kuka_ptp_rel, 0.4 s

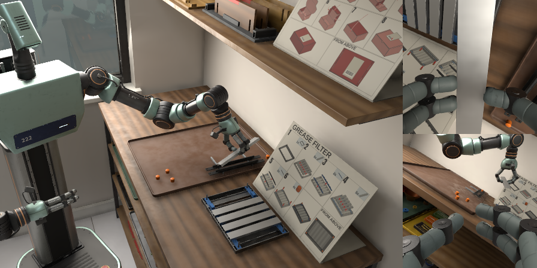R joints -12 13 122 99 -80 -13, 357 -43 114, 6 100 -1, 84 -4 53, 13, tips 0 -16 146, 12 14 146, -12 14 146. L joints 39 43 89 34 -101 -11, 609 516 160, 45 15 -88, -89 15 -43, 23, tips 0 21 129, 12 -19 130, -12 -19 130. Torso joints 663. Base. Camera 1337 -401 974, -60 59 -53, 69 73 2

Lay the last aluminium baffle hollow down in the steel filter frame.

R: PTP_REL {A1 0.03, A2 -0.25, A3 0.07, A4 -0.28, A5 -0.14, A6 0.12}
R: GRIP(13.0)
L: PTP_REL {A1 9.04, A2 -14.07, A3 -11.89, A4 -11.09, A5 -1.77, A6 -16.43}
L: GRIP(8.6)
